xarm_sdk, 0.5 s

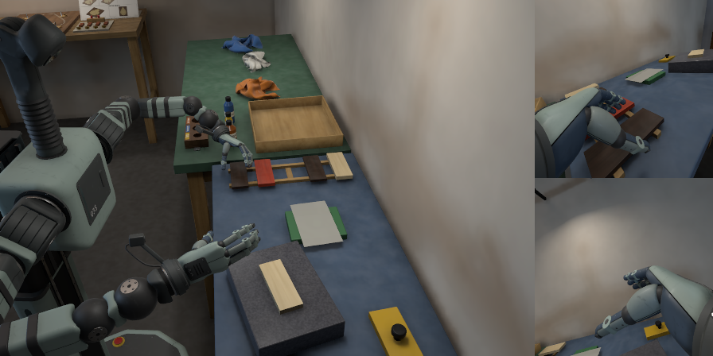R 504 -240 314, 36 92 -13, 87 -28 42, 81, tips 13 -10 103, 18 89 104, 3 90 105, -11 90 102. L 420 383 59, 8 -67 -74, -97 14 -22, 73, tips 13 3 105, 18 -82 106, 3 -82 105, -10 -82 102. Base. Camera 633 -869 874, -7 82 -57, 100 6 -3
right.set_servo_cartesian([503.6, -239.7, 314.4, 107.7, -64.1, 142.5])
right.set_gripper_position(850)
right.move_thumb(12.5, -10.3, 103.3)
right.move_index(17.8, 89.0, 104.3)
right.move_middle(3.3, 89.6, 105.3)
right.move_ring(-10.6, 89.9, 102.2)
left.set_servo_cartesian([419.5, 383.1, 58.8, -163.2, -39.2, -108.8])
left.set_gripper_position(768)
left.move_thumb(13.2, 3.1, 104.8)
left.move_index(17.7, -82.2, 105.5)
left.move_middle(3.4, -82.3, 105.3)
left.move_ring(-10.5, -82.2, 101.9)
base.move(0.0, 0.0, 0.0)

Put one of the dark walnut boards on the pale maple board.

right.set_servo_cartesian([503.6, -239.7, 314.5, 107.5, -64.1, 142.8])
left.set_servo_cartesian([420.5, 381.3, 58.4, -163.3, -39.1, -108.7])
left.set_gripper_position(772)
left.move_thumb(13.0, 3.4, 104.7)
left.move_index(17.8, -82.3, 105.5)
left.move_middle(3.4, -82.1, 105.3)
left.move_ring(-10.4, -82.4, 101.9)
base.move(0.0, -0.1, 0.0)
